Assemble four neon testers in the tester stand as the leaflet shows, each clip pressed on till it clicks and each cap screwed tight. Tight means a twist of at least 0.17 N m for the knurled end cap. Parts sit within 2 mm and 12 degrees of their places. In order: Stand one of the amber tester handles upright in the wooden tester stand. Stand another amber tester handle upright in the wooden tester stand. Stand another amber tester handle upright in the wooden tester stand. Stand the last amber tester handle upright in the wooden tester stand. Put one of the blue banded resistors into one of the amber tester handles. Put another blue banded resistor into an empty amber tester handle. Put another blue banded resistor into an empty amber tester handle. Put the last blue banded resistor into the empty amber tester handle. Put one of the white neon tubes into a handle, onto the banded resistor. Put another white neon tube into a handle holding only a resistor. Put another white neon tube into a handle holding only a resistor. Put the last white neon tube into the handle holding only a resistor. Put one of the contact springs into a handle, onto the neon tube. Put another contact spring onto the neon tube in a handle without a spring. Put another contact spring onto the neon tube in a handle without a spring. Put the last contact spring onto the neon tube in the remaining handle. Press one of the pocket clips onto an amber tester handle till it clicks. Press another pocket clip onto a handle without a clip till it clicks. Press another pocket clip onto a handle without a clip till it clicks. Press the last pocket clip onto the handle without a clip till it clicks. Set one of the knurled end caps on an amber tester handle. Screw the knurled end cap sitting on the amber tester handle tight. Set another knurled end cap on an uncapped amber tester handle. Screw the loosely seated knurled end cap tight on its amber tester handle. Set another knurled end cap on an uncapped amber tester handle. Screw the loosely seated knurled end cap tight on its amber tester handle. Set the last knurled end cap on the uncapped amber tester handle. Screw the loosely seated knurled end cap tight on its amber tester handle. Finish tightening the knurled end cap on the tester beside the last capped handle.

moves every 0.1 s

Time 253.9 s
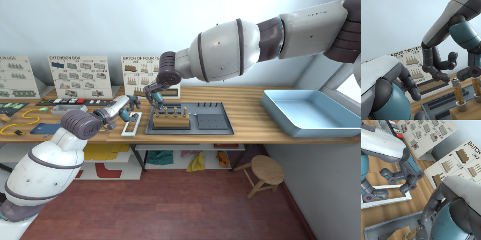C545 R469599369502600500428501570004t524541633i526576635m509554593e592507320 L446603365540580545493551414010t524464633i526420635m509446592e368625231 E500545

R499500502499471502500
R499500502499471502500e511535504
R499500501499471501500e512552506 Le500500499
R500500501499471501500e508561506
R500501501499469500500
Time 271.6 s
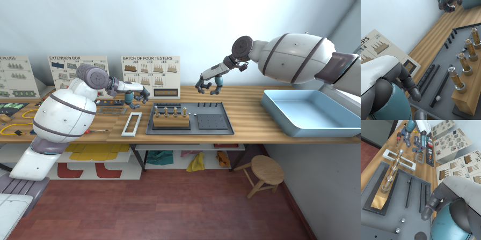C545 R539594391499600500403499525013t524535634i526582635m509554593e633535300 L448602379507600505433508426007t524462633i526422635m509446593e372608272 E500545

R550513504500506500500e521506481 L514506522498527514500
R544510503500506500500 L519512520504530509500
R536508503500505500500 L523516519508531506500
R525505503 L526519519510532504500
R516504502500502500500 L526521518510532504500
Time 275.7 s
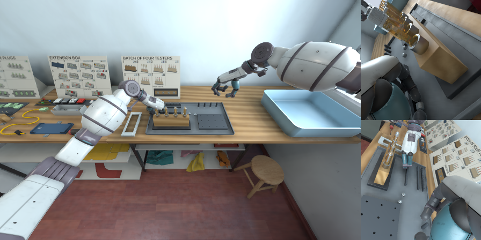C545 R559598393499600500406499533013t524535634i526582635m509554593e642539291 L466633394499595532400499500008t523462633i526422635m509446593e389610286 E500545

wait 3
Lt500499500
Li500501500
Lt501495500i501504500
Li500504500
Lt500496500i500505500
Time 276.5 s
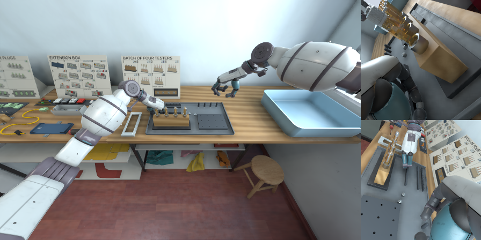C545 R559598393499600500406499533013t524535634i526582635m509554593e642539291 L466633394500595533400500500002t525458633i527425635m509446593e389610286 E500545

Lt500497500i500504500
Li501505500
Lt500501500i500500501
Lt500499498i500501499m500500499
Lt500498498i500502498m500501496
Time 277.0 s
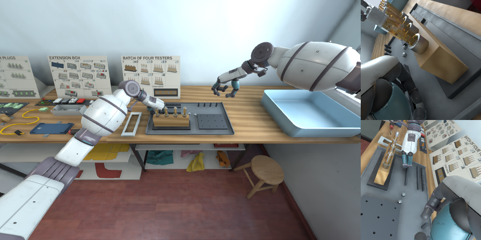C545 R559598393499600500406499533013t524535634i526582635m509554593e642539291 L466633394500595533400500500000t525457633i527428636m509446593e389610286 E500545

L500500499t500499499i500501499
L500498498t500498500i500502500m500500496
L501497498m500500497
L501496498t500498499m500499497
L501496497
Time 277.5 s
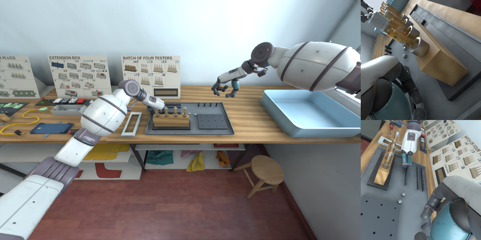C545 R559598393499600500406499533013t524535634i526582635m509554593e642539291 L466632393500595533400500500000t524457633i527429636m509446586e389610286 E500545

L500496497
L500496497
L500496497
L500497498
hold
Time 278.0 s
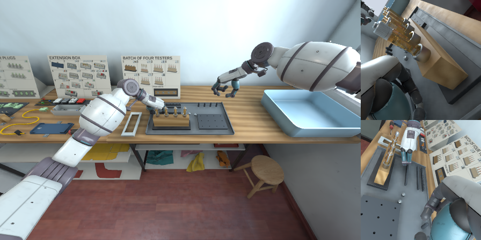C545 R559598393499600500406499533013t524535634i526582635m509554593e642539291 L466630392499595533400499500000t524457633i527429636m509445586e388610286 E500545

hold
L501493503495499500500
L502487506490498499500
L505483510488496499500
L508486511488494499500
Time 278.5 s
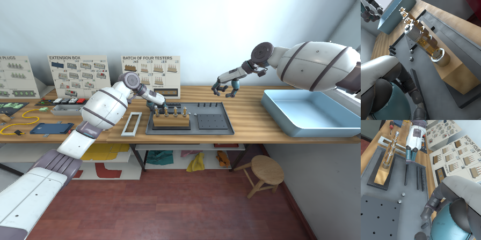C545 R559598393499600500406499533013t524535634i526582635m509554593e642539291 L467626393500597522400500497000t524457633i527429636m509445586e391606291 E500545

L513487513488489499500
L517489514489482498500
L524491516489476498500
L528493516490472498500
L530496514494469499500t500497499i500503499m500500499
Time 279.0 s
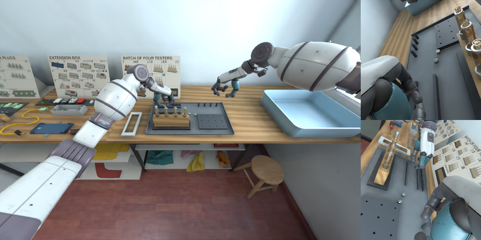C545 R559598393499600500406499533013t524535634i526582635m509554593e642539291 L477621400499600501406500465000t524457633i527429636m509445586e402602300 E500545

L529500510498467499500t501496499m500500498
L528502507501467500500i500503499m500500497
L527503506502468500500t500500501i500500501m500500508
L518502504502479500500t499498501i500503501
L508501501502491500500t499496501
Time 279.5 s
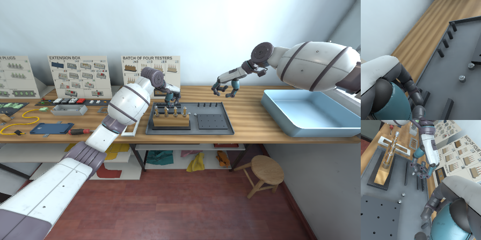C545 R559598393499600500406499533013t524535634i526582635m509554593e642539291 L490621404500600499437499422000t524453633i527433636m509446592e410607300 E500545

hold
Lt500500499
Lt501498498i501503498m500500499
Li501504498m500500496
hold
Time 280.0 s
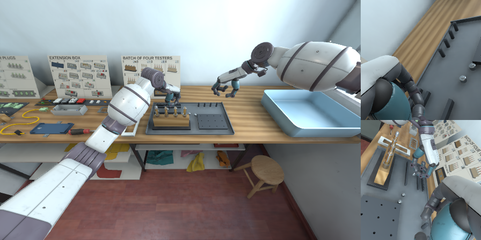C545 R559598393499600500406499533013t524535634i526582635m509554593e642539291 L490621404500600500437500422000t524452633i528435635m509445591e410608300 E500545

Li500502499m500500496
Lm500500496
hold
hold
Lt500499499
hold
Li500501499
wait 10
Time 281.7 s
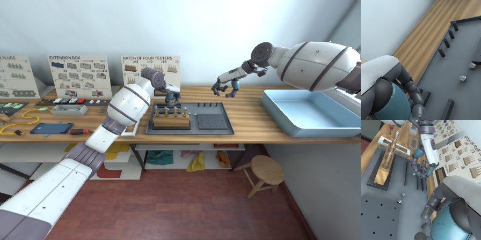C545 R559598393499600500406499533013t524535634i526582635m509554593e642539291 L490621404500600500437500422000t524452632i528435635m509445586e410608300 E500545

Rt500503500i500497500 L497491499t500499500i500499500
Rt500503499i500498499m500500499 L494481499t500505500i499494500m500500503
Rt500501500i500499500m499500500 L489467498t500510501i499487500m500500506
R499500500t500499500i500499500 L484460496t500511501i498487500m500500506
R492500501502497500500t500501499i500497499m500500499 L474457492500497500500
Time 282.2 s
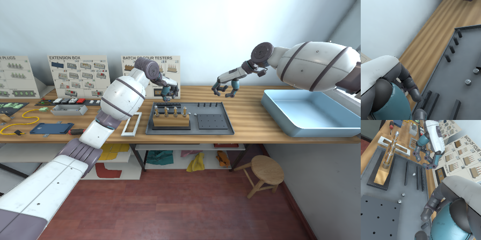C545 R559598393499600500406499533010t524537633i526579635m508554593e642539291 L485607403500600501437500422008t524462633i526422635m509446592e407604302 E500545

R483501503504494500500t501504498i501495498m501500496 L464462489499493500500t500503500
R469502506506489499500t500499500i500501500m500500501 L454472486499489500500m500500501
R459502509509486499500t500499501i500502501e481503519 L448481484499487500500
R450503510511482499500e475504524 L446486482500486500500
R447503511512481499500e473505524 L448488480500486499500
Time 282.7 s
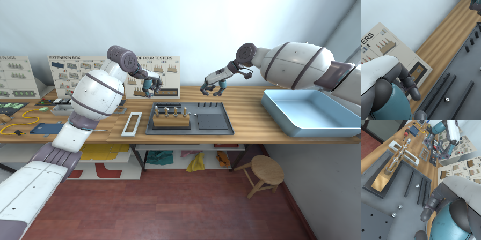C545 R541599397498599514401497510009t524537633i527579635m508554593e635541299 L461595395500600501455501411010t524464633i526420635m509446593e392601295 E500545

R445504511512480499500e469508526 L457490473505487493500
R446504511512481499500e468508525 L466495465510488487500e460524446
R448506509512483500500e470510522 L477500459515489483500e451523430
R451507508511485501500e473512518 L485502458518491480500e444512421
R456511506510488503500e477515514 L491505460518492480500e445503419
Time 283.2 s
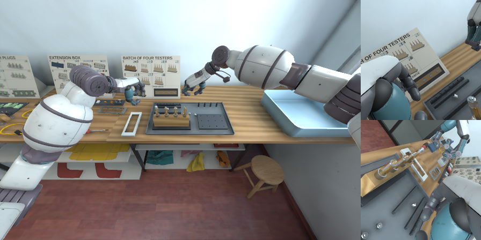C545 R514602403491594531402498479009t524537633i527579635m508554593e619545311 L448593378523594525477530408010t524464633i526420635m509446593e370609267 E500545

R459511505509491504500e480516511 L494506466517493481500e455498424
R462513505508493505500e482516509 L496508470515494483500e467498431
R458515505509492505500e478520510 L498515475511496487500e481504443
R453518506510490506500e474524511 L498523482507498492500
R449521506511489507500e471528510 L499524491
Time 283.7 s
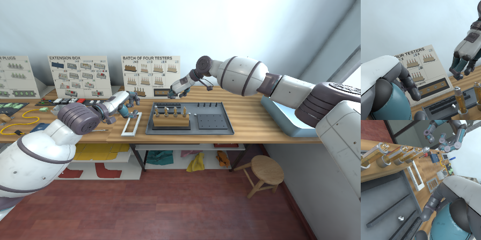C545 R491609406477587543407494463009t524537633i527579635m508554593e607554316 L447599366539580545493551414010t524464633i526420635m509446593e355610237 E500545

R452524506510490507500e471530508 L500518497
R465527504507493505500e477528504 L500509500
R481531502504497502500e484523502
R493525501e493515499
R499517500
